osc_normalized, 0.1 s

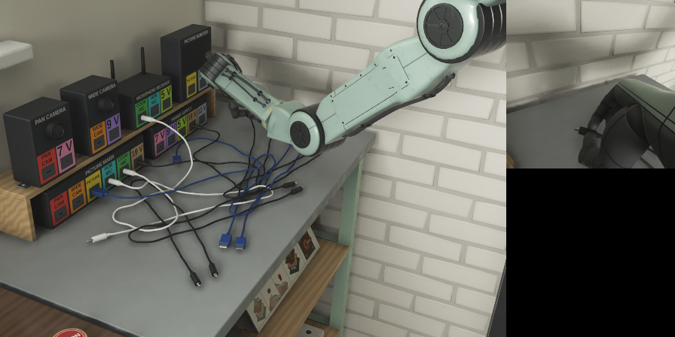R 669 -437 37, 37 -37 -85, -71 -70 0, 0, tips 23 42 128, 25 67 131, 8 54 77, -14 51 68. Base. Camera -47 1004 707, 39 -80 -46, -90 -45 2

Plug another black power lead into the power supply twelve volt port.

[0.021, 0.030, 0.004, 0.002, 0.002, 0.122, 1.00, 0.000, -0.009, 0.003, 0.002, 0.006, 0.008, 0.000, 0.000, 0.000, 0.000, 0.000, 0.000, 0.000, 0.000, 0.000]
